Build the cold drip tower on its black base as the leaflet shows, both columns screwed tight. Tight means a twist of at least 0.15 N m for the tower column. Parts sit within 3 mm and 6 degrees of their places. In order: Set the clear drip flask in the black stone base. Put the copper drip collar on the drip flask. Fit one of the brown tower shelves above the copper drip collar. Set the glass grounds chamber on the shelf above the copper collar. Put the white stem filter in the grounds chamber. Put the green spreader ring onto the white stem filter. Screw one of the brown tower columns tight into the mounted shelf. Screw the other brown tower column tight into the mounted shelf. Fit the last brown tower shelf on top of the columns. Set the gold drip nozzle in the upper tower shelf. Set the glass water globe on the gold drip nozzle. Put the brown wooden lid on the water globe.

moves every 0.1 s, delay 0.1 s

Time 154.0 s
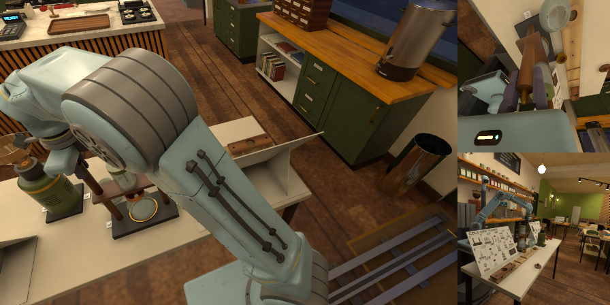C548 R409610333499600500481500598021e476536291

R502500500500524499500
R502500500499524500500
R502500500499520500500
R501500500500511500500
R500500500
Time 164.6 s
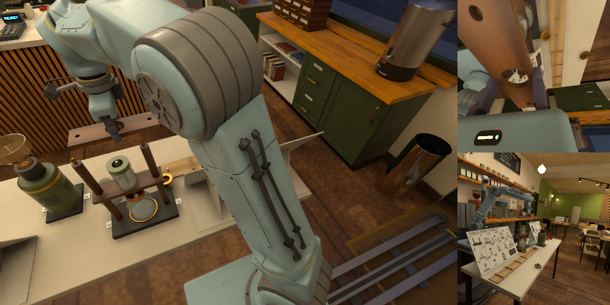C548 R429588348499600500461500592057e491529296

R494520495
R501515500
hold
hold
hold
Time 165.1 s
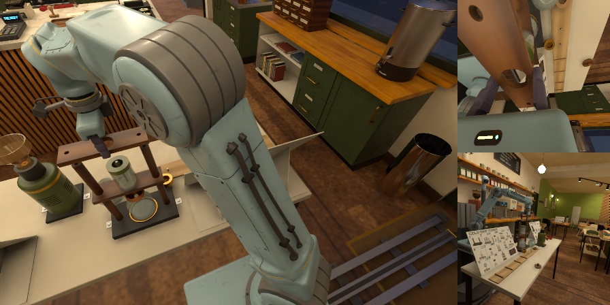C548 R424595344499600500461500592057e488530295

hold
R500502500
R500505500
R501506499
R501505499
R500505500
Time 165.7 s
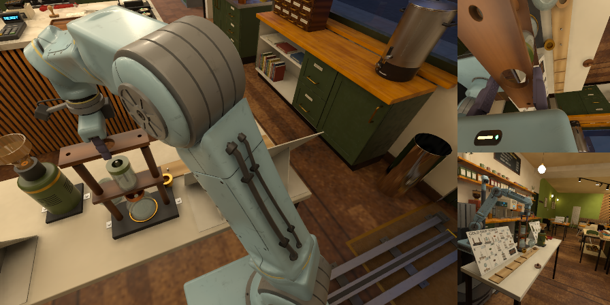C548 R424597344499600500461500592057e488530295

R500506500500501499500
R500506500
R500506500
R500505500
R499505500
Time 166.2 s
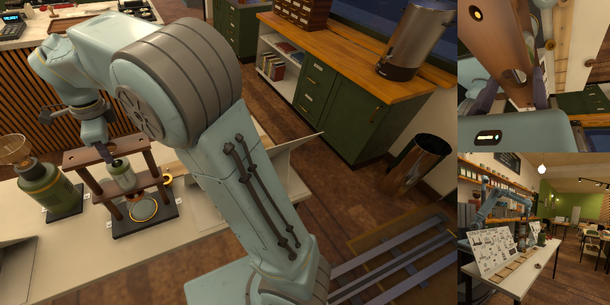C548 R424600344500600500461500592057e487531295

R499505500
R500506500
R500504500
R500500500
hold
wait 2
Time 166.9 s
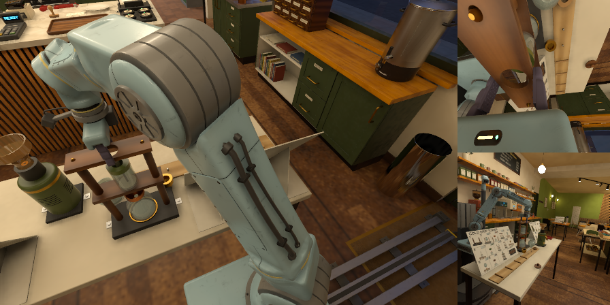C548 R424602344499600500462500592057e487531295

hold
hold
R499500500500500500512
hold
hold
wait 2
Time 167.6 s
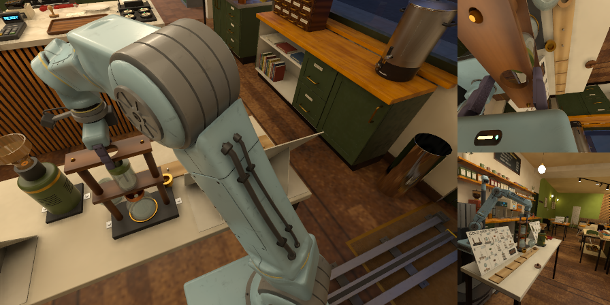C548 R424602344499600500461500592069e486531295

hold
R500490502
R500478505
R503469512500500501500
R508466520499501503500
R516471532498502504500
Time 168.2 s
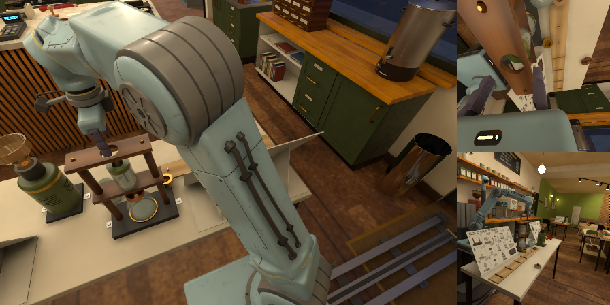C548 R425592348498600500462500592069e488531296

R521481541498503505500
R522488545498503505500
R523490546498504506500
R522500544498504507500
R521513541498504508500
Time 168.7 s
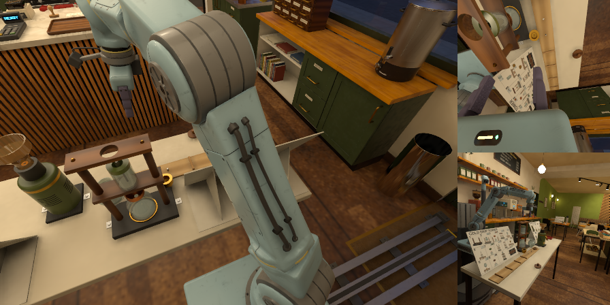C548 R437583370488599496467500595069e491532306

R515530531498505507500
R509543520499505507500
R503550509499504507500
R501552502499504506497
R500553500499504505500
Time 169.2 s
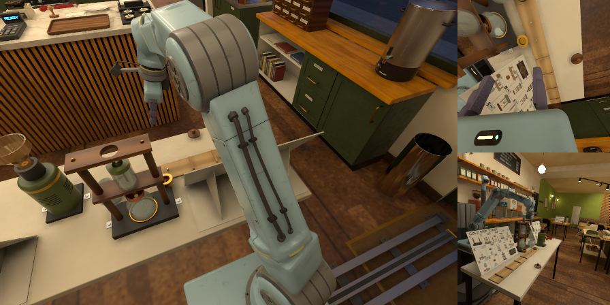C548 R442603382475597494475499597069e493535315

R499552499499503505500
R499552500499503506500
R499552500499503506500
R500552498499503505500
R501551496499503505500
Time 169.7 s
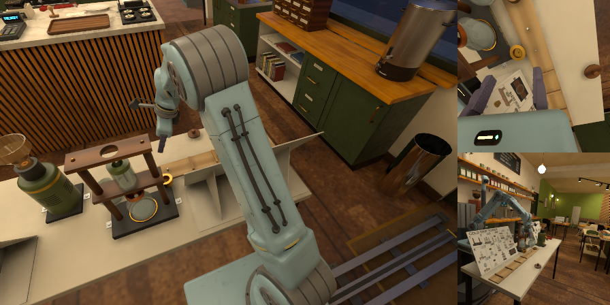C548 R442632382464593494481499598066e491541323

R504549490499503506500
R506545484499504506500
R507533483499503504500
R506521485499502502500
R504510491
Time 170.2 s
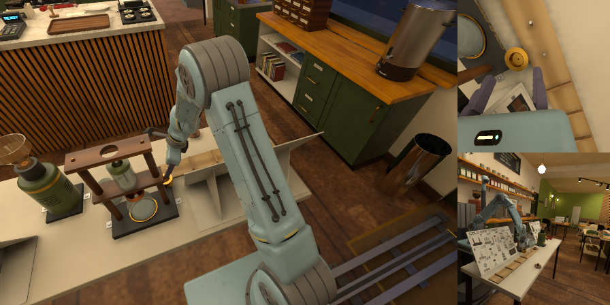C548 R444655376456590495487500599066e493547333

R501502497500500501500
hold
R500500500
R499502500
R496511499
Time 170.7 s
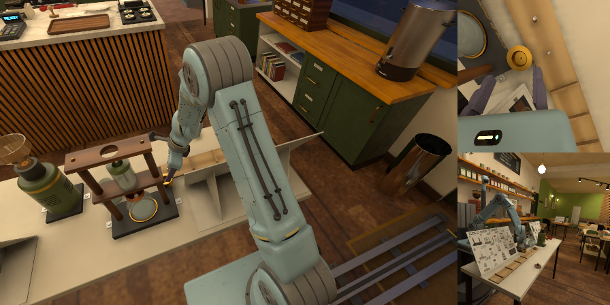C548 R445657374455589495487500599066e494547334

R491520499
R489524498
R490523497
R493518496
R495513497
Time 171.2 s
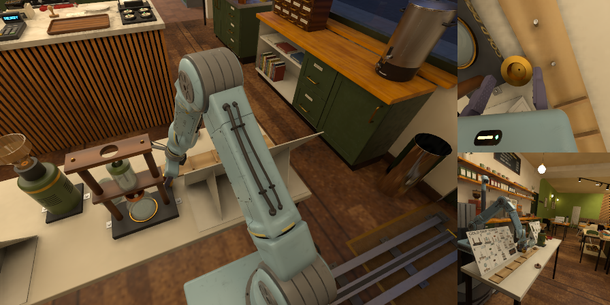C548 R440668373455589495487500599066e491554339

R497506498
R499502500
hold
R500500500500500500460
R500500500500500500460
R500500500500500500460
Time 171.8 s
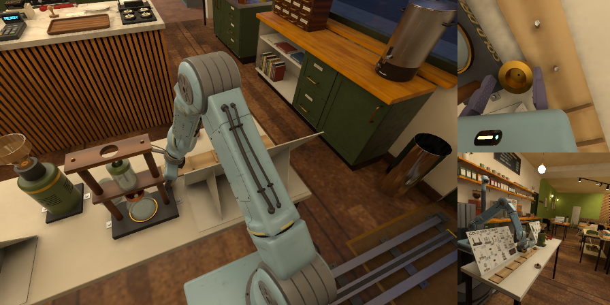C548 R439670372455589495487500599065e490556341

R500500500500500500460
R500500501500500500490
R500500501500500500490
R500500501500500500490
hold
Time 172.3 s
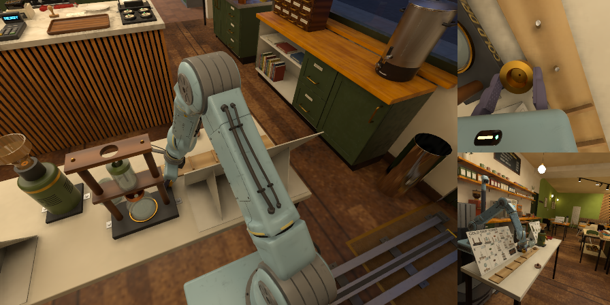C548 R439670372455589494487500599050e490556341

hold
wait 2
R498488505501501500500
R496474511501502500500
R492462520501503500500
R490456522500504500500
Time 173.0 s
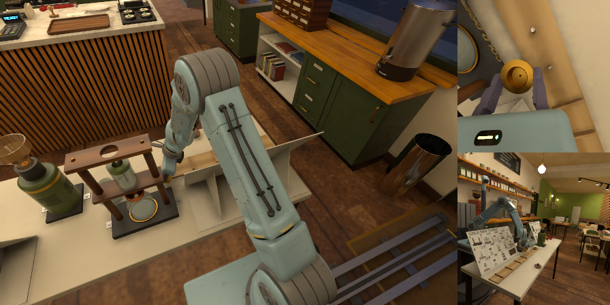C548 R438663375455589495489500599050e489554338

R493450515500504500500
R498447505500504500500
R500445501500505500500
R499446501500505500500
R499446501500504501500
